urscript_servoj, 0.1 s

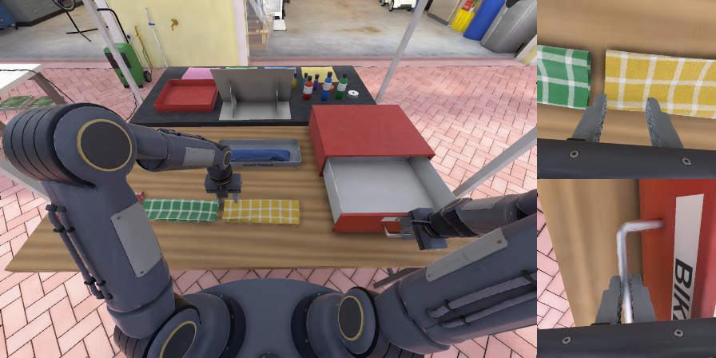R joints 13 11 -38 121 8 27 -149, 308 -451 69, 22 -1 -98, 98 1 22, 10. L joints -24 33 -16 108 -16 45 22, 434 142 87, 0 0 -100, 0 -100 0, 42. Torso joints 465. Base. Head 0 52. Camera 49 -1 693, 62 0 -78, 0 -100 0
servoj([0.2253, 0.1899, -0.6685, 2.1156, 0.1422, 0.4626, -2.5980]) # right
rq_move(233) # right
servoj([-0.4263, 0.5697, -0.2766, 1.8805, -0.2730, 0.7936, 0.3895]) # left
rq_move(158) # left
set_torso([0.465])
set_base([0.000, 0.000, 0.0000])
set_head([-0.0013, 0.8997])

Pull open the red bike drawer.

servoj([0.2328, 0.1759, -0.6830, 2.1294, 0.1292, 0.4761, -2.5938]) # right
rq_move(255) # right
servoj([-0.4268, 0.5688, -0.2767, 1.8816, -0.2733, 0.7930, 0.3899]) # left
set_base([0.000, 0.000, -0.0001])
